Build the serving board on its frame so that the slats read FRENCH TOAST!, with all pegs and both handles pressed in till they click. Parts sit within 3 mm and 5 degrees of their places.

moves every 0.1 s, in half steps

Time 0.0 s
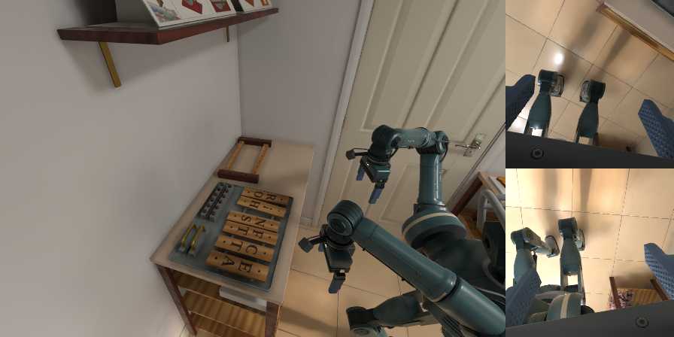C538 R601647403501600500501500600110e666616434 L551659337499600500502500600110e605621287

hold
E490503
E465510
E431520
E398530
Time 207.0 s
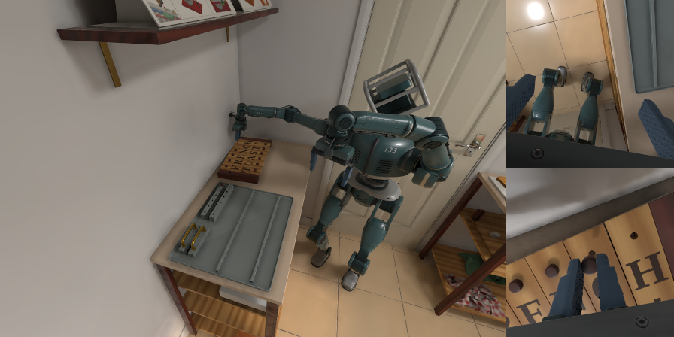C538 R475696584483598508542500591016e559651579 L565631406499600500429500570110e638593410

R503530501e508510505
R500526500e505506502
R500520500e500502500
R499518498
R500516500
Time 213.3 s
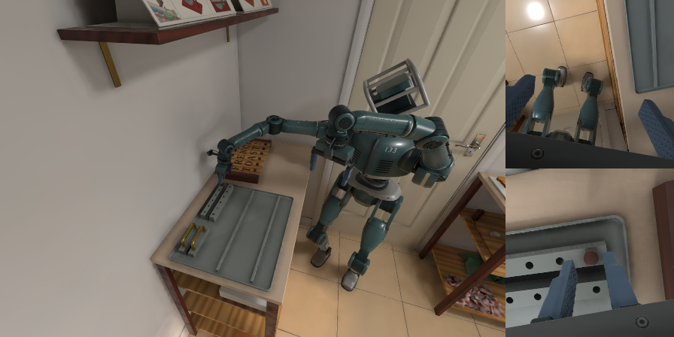C538 R458702484482598505524500597029e528642526 L565631406499600500429500570110e638592410

hold
R500500500
R500502500
R500508500
R502518499
R503524501
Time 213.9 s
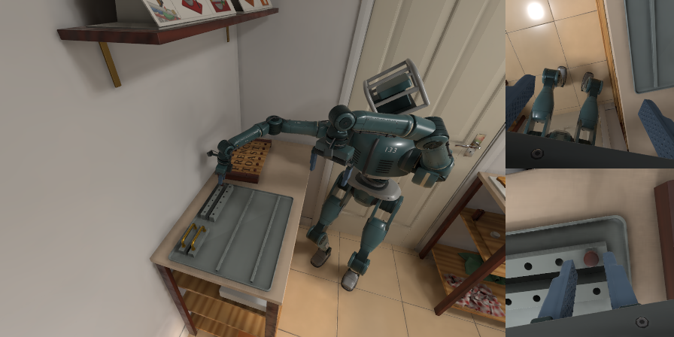C538 R459703484482598505524500597029e528642527 L565631406499600500429500570110e638592410

R501526502
R500524500
R500518500
R500510500
hold
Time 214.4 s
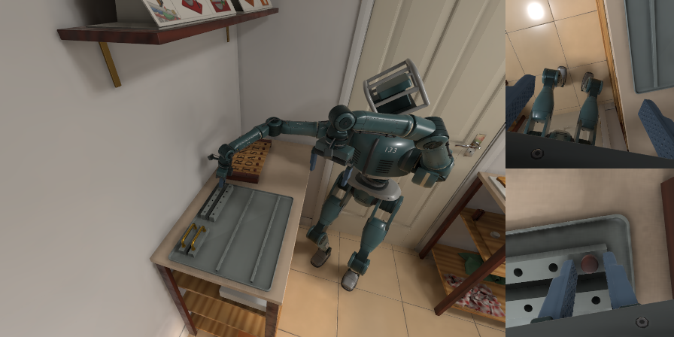C538 R459709484482598505524500597029e528644527 L565631406499600500429500570110e638592410

hold
R499500498501500502471
hold
R500500500
hold
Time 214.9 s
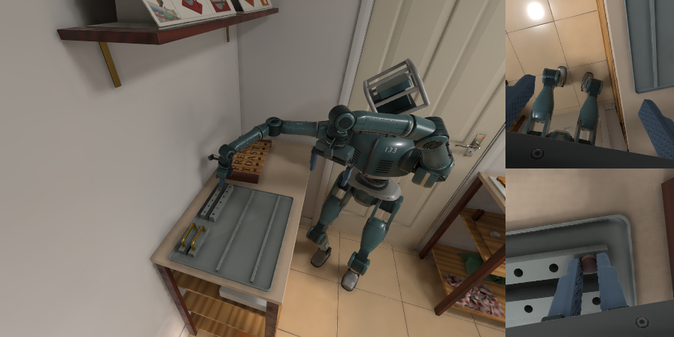C538 R459709484481598505524500597016e528644527 L565631406499600500429500570110e638592410

hold
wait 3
R500478500
R500456500
R500444500
R503448507
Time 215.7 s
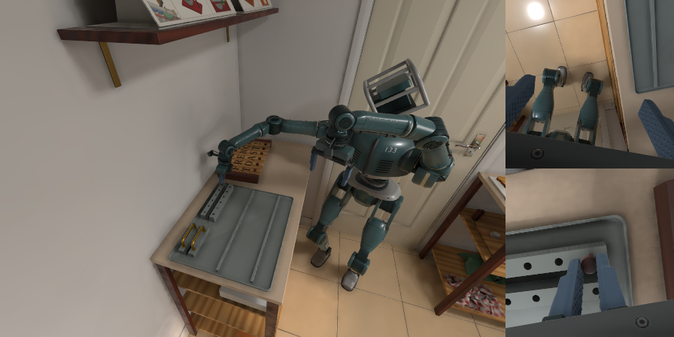C538 R459701484481598505524500597016e528642527 L565631406499600500429500570110e638592410

R507460536500502500500
R512476568
R517490596499504498500
R519496608499506498500
R521500614500508500500
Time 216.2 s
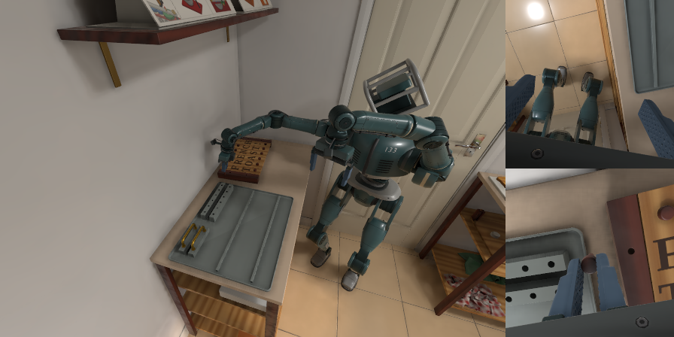C538 R462695502481598505527500596016e533641544 L565631406499600500429500570110e638592410

R521502614500506500500
R521502614500506500500
R519502615499506498500
R519500615500506500500
R522500616502506499500
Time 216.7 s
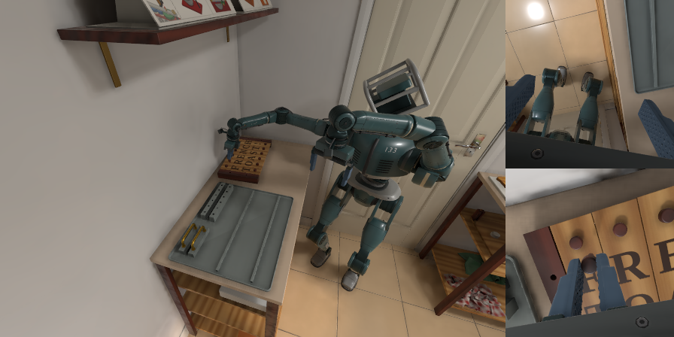C538 R466695528482598505532501595016e543645564 L565631406499600500429500570110e638592410

R522502616502506499500
R520502612500506500500
R520502612500506500500e542524538
R521500614500506500500e538526533
R521502614502506499500e534522528
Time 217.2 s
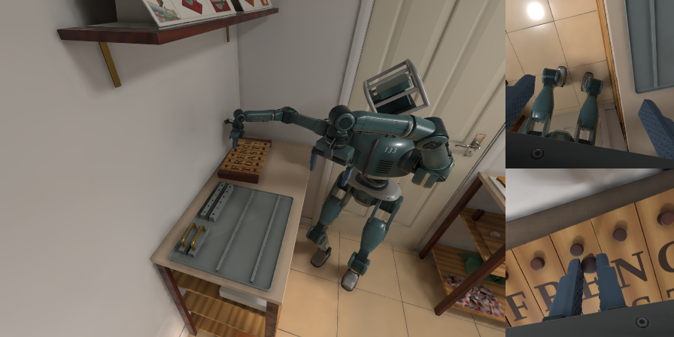C538 R472695561482598506537501593016e555651576 L565631406499600500429500570110e638593410

R520502612502506499500e530514523
R520502612500506500500e524512519
R520500612500506500500e518508515
R519500602500506500500e514506510
R515500582502506499500e508500505
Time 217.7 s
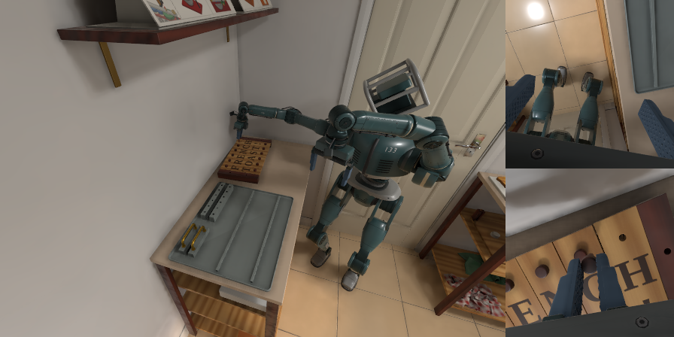C538 R478696590482598507542501591016e561654580 L565631406499600500429500570110e638592410

R510500556e503502501
R507500536
R502500516
R500500506
hold
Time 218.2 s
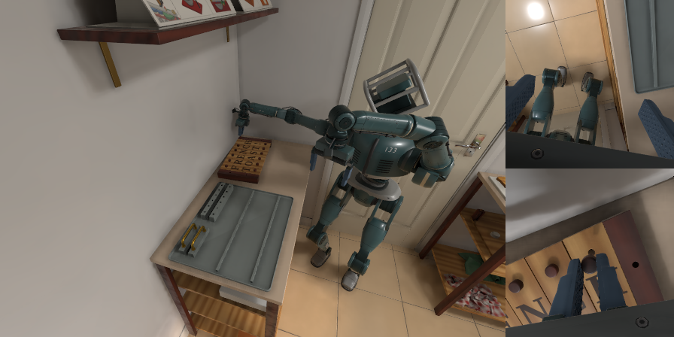C538 R479696599483598508543500590016e561654580 L565631406499600500429500570110e638592410

hold
R499512498
R499524498501500502500
R500528500
R499526503
R500520500
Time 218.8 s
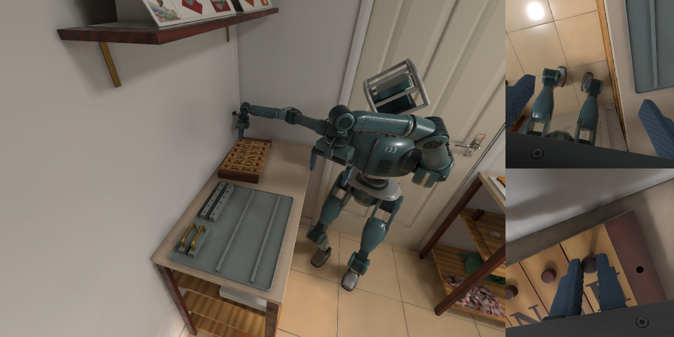C538 R479700599482598509543500590016e562655581 L565631406499600500429500570110e638592410

R500512500
R502508499
R500508500
R499510498
R499512498
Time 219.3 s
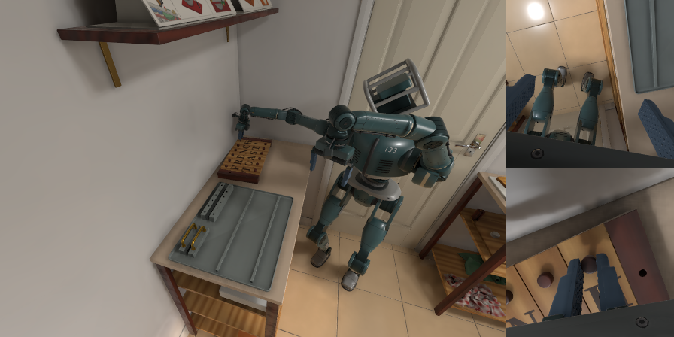C538 R479703599482598509543500590016e563655581 L565631406499600500429500570110e638592410

R500516500
R500520500
hold
hold
hold
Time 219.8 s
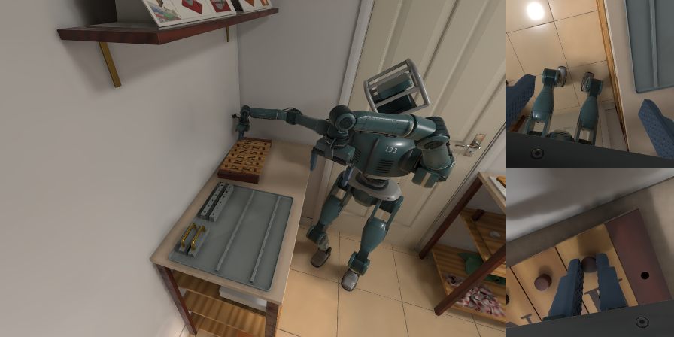C538 R479705599481598509543500590015e563655581 L565631406499600500429500570110e638592410

R500508500499500498510
hold
hold
hold
R499496498
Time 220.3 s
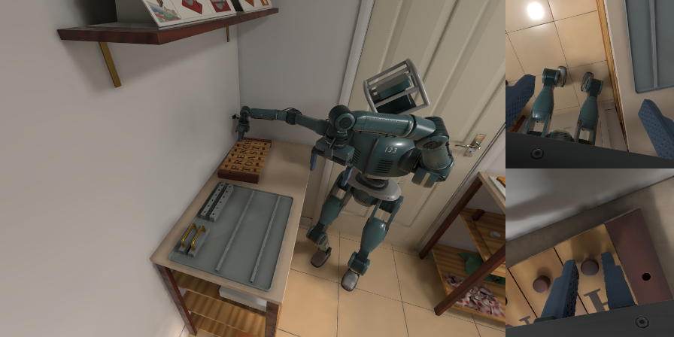C538 R479706599482598509543500590025e563656581 L565631406499600500429500570110e638592410

R500484500
R498472501500500500494
R496476501
R494488502497500499500
hold
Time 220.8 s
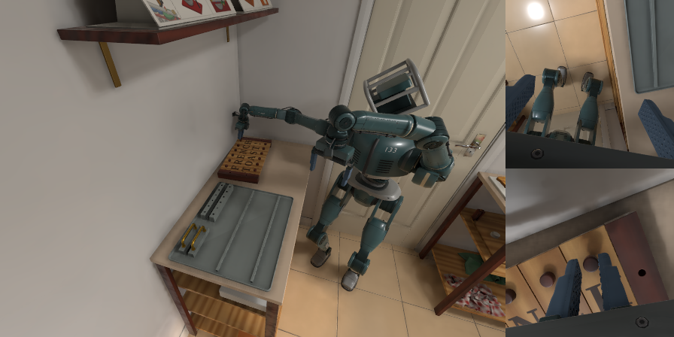C538 R478702599482598508543500590019e562654580 L565631406499600500429500570110e638592410

hold
hold
R498500501502500499488
hold
R500500500500500500500
hold
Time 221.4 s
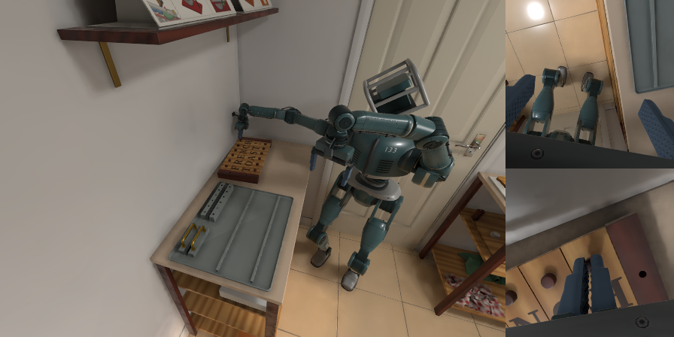C538 R478702599483598508543500590005e561654580 L565631406499600500429500570110e638592410

R500506500
R500516500
R500524500
R500528500
R499538503e504512499
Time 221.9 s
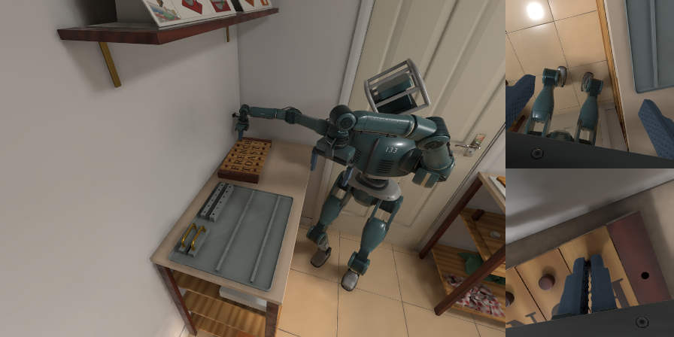C538 R478704599482598508543500590005e561654580 L565631406499600500429499570110e638592410

R499542503
R499534503
hold
hold
hold
hold
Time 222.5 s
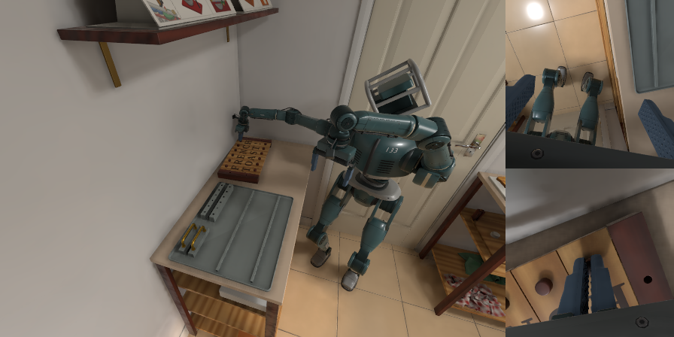C538 R478706599482598509543500590005e561655580 L566631405499600500429499570110e638592410

R499506503
R503482501
R511472494
R523472487
R523486487
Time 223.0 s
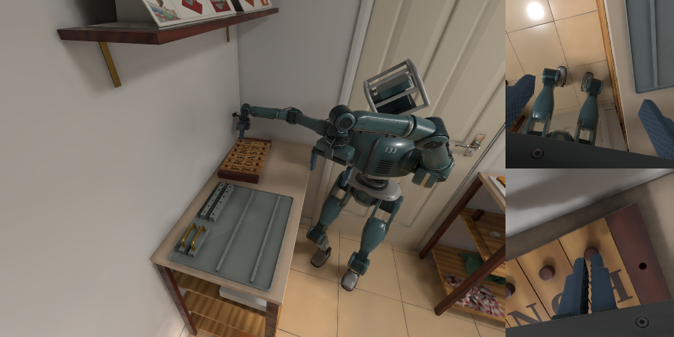C538 R481702597483598508543500590005e563655582 L565631406499600500429500570110e638593410

R514498491
R507502495
hold
hold
hold
B501501500
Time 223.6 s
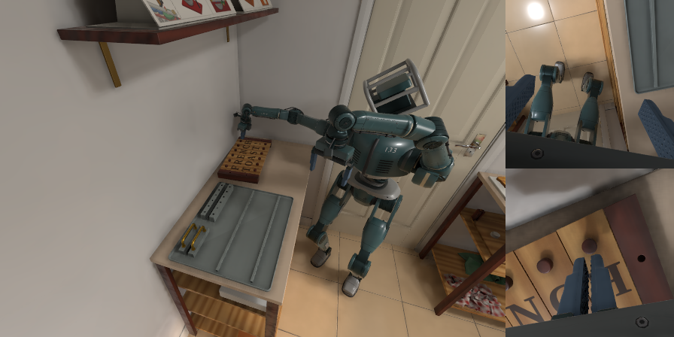C538 R482702596483598508543500590005e566656583 L565631406499600500429500570110e638593410

B508504501
B519509502
B533516504
B545521506
B553525507
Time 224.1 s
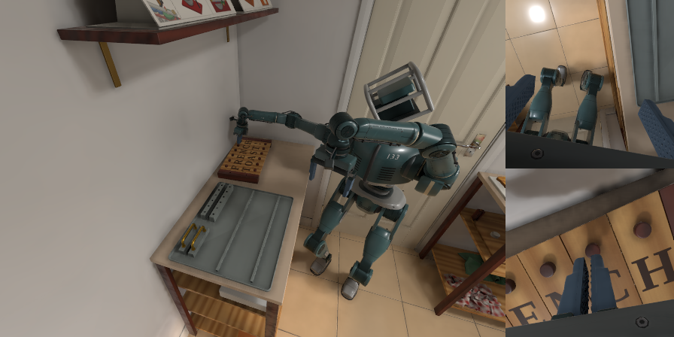C538 R476702578483598507542501591005e561656569 L560631389499600500428500569110e635592397

B555526507
B554526507
R500500500 B549524507
B540520505
B528514504
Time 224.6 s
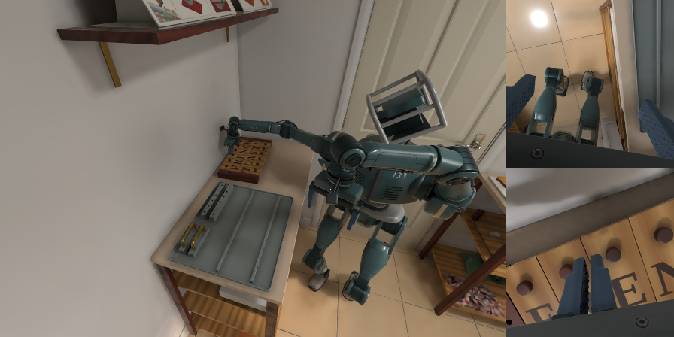C538 R464702547483598508540500592005e549656539 L554631360500600500426500567110e627593369

B513506502
B508503501
B514506501
B528512503
B542518506
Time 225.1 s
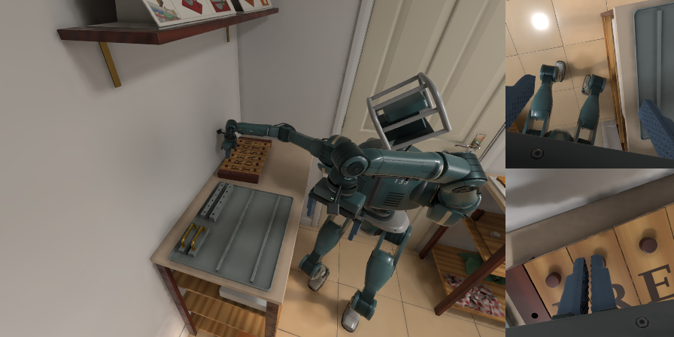C538 R462702539482598507540501592005e545656529 L552630353499600499426500567110e625592360

B552522507
B556524507
B556525506
B552523506
B544519505
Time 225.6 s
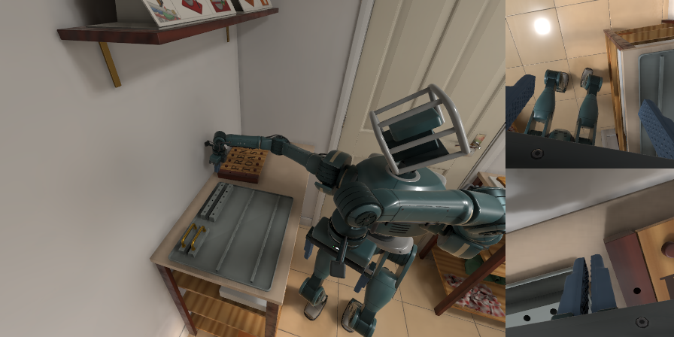C538 R448702503482598507537500593005e534656498 L544631318499600500424500565110e617593331

B534514504
B519508503
hold
hold
hold
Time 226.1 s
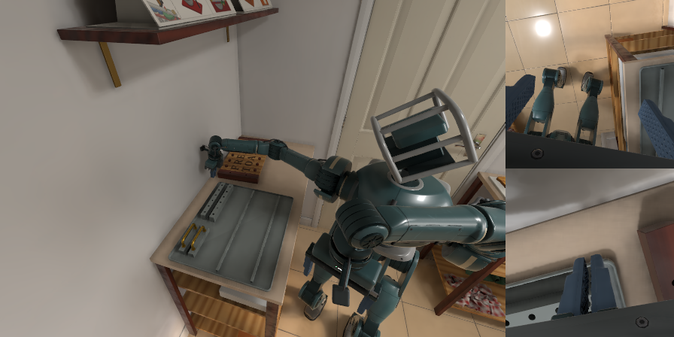C538 R446702494482598507536500593005e530656487 L542631311499600500424500564110e615593321

hold
hold
hold
hold
R498484492
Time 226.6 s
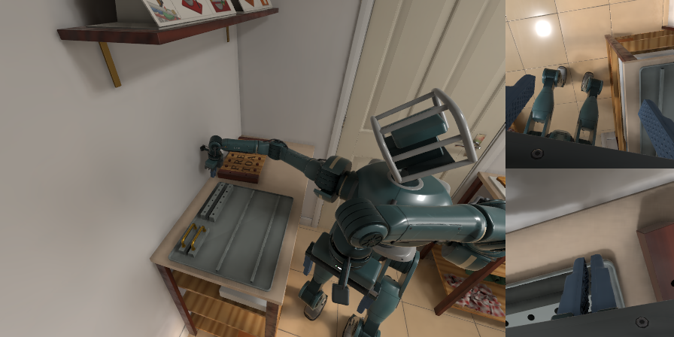C538 R446702494482598507537500593005e530656487 L542631311499600500424500564110e615593321

R496468480500504500523
R493466448499522498500
R488476416498542494500
R484488394496552493500
R484496386496554495500
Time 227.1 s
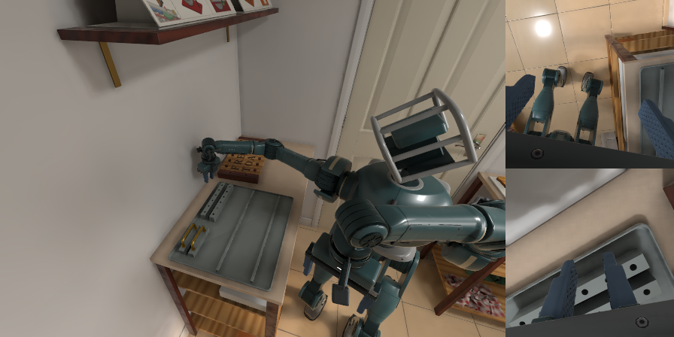C538 R443695476488599509562500579028e524652483 L542631311499600500424500564110e615593321

R484500386496552495500
R484500386494552495500
R484500386493552498500
R483500384493554498500
R484500386493552498500
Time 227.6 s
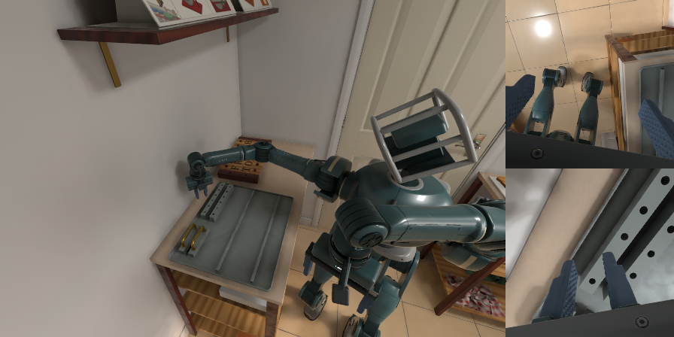C538 R439696446496600508591500542028e512647470 L542631311499600500424500564110e615593321

R483500384493552498500
R481498385493552498500e460476426 Le500500500
R481498383493552498500
R481496385492552500500
R484502388494552502500
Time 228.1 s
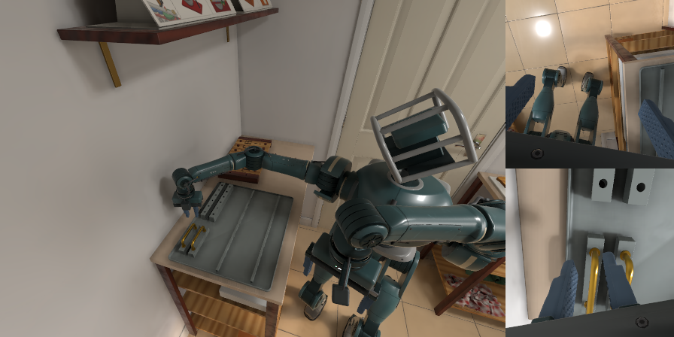C538 R434696415501600503600500496028e501642450 L542631311499600500424500564110e615592321

R485500398494546502500
R486500415494538502500
R489500441496528501500
R494500464496518501500
R497500482
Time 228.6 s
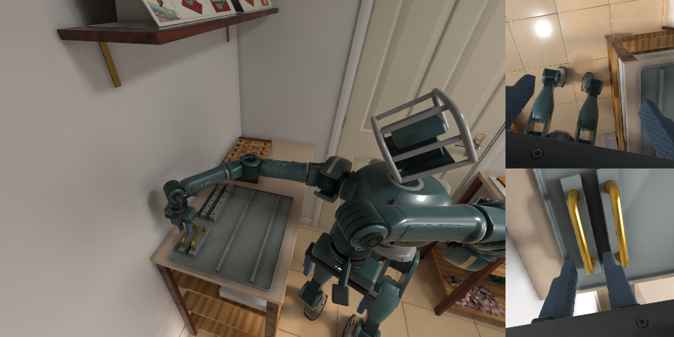C538 R432696398500600500595500469028e497641435 L542631311499600500424500564110e615592321

hold
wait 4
R501498502
hold
hold
hold
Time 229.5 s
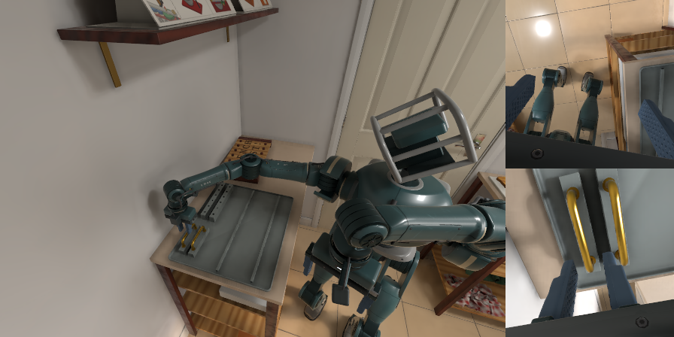C538 R432695398500600500595500469028e497641435 L542631311499600500424500564110e615592321

R499512511502500499500
R497524520
R497532520
R499534511
R499530502
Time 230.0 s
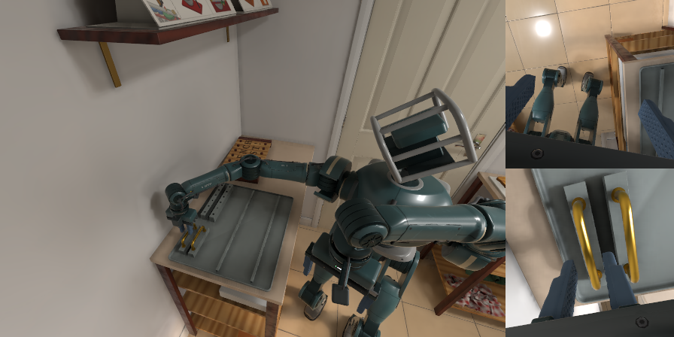C538 R431702402500600500595500469028e497643436 L542631311499600500424500564110e615592321

R500526500
R500514500
hold
hold
R500500500500500500472
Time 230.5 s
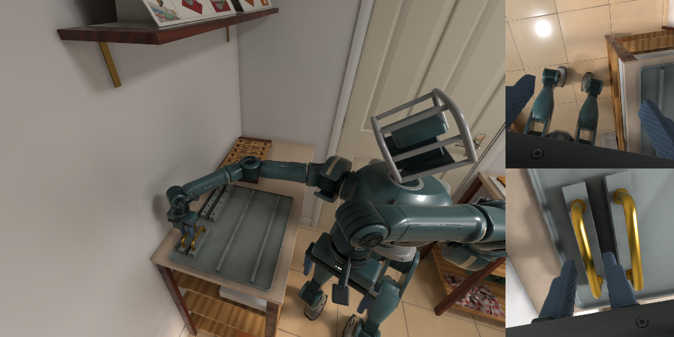C538 R431705402500600500595500469028e497644436 L542631311499600500424500564110e615592321

hold
hold
hold
hold
hold
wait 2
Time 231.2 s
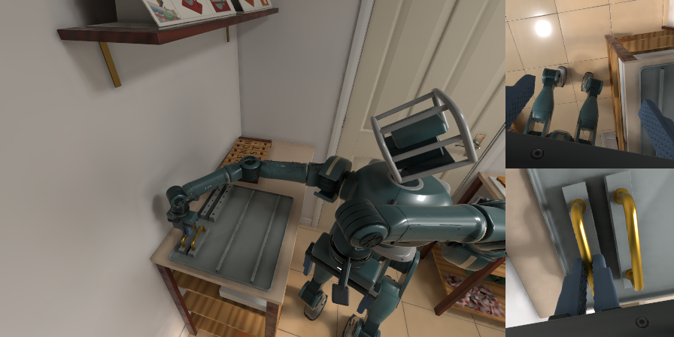C538 R431705402500600500595500469009e497644436 L542631311499600500424500564110e615592321

R500484500
R500468500
R500458500
R501458502
R506458513500504500500
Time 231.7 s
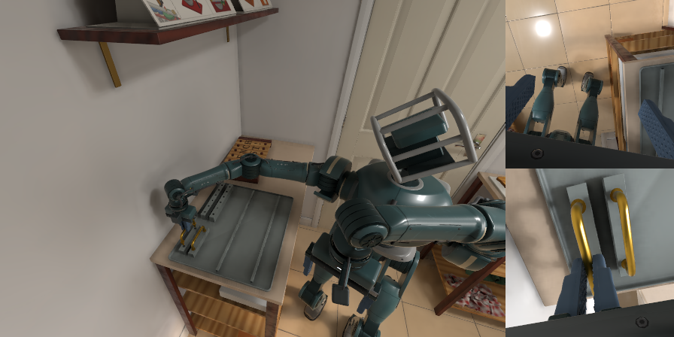C538 R431696402500600500595500469009e497642437 L542631311499600500424500564110e615592321

R513460530500510500500
R522472554500522500500
R527486573500534500500
R533496584500538500500
R534498590500540500500
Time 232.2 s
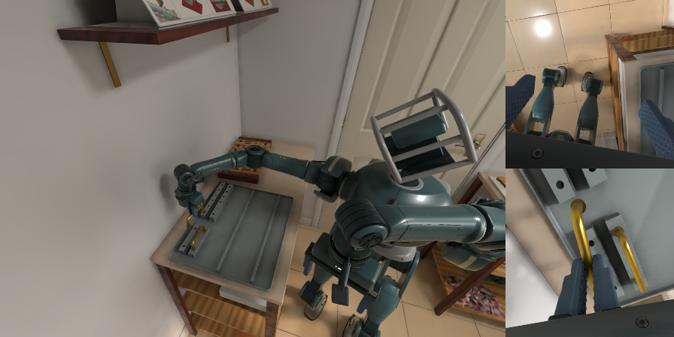C538 R437691416500600500586500449009e502642453 L542631311500600500424500564110e615593321

R537500591499540498500
R537500593499540498500
R538500595502540499500
R537500593502540499500
R535500592500540500500
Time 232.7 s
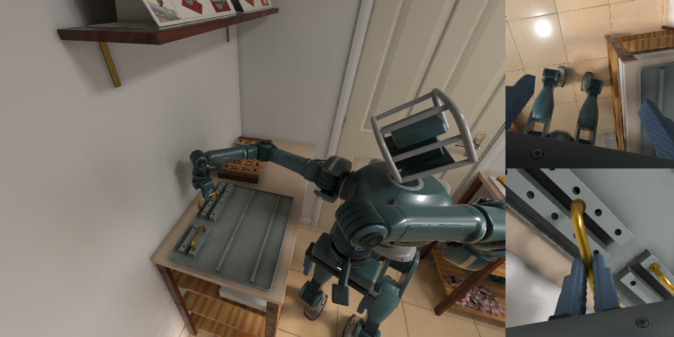C538 R447691443500600501560500420009e513647472 L542631311499600500424500564110e615593321

R535500594500540500500e547530549
R537500593500540500500e544532546
R537500591499540498500e545530539
R537500593501540498500e543522535
R537500593502540499500e548512536
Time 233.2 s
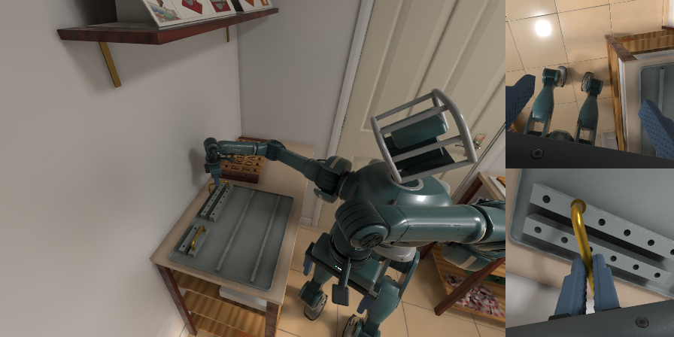C538 R457691467501600500527500404009e525655484 L542631311500600500424500564110e615593321

R537502591500538500500e548494536
R537500591500538500500e550480536
R535500594500540500500e551470533
R535498592502540499500e546462528
R533498586502538499500
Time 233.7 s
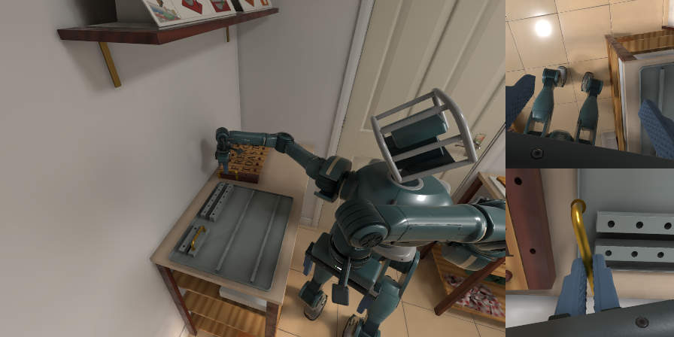C538 R466691492501600501491501400009e538649493 L542631311499600500424500564110e615592321

R530498577500532500500
R522500554500522500500
R514500535500516500500
R506500515
hold
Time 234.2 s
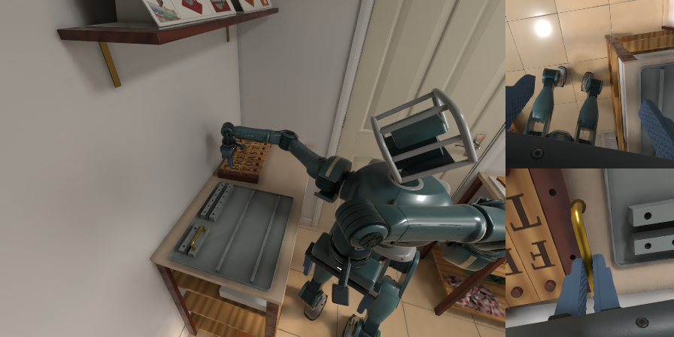C538 R470691502501600500476500403009e544648496 L542631311499600500424500564110e615593321

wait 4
R499500498
hold
hold
hold
R509502508
R518504518502500499500
R529508529504500499500
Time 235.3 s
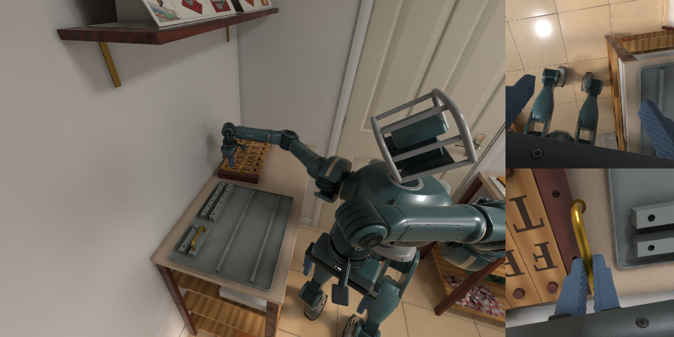C538 R471691503501600500476501403009e545648496 L542631311500600500424500564110e615593321

R532510532
R526512524
R515512515
R506516507502500499500e502512501
R501518502
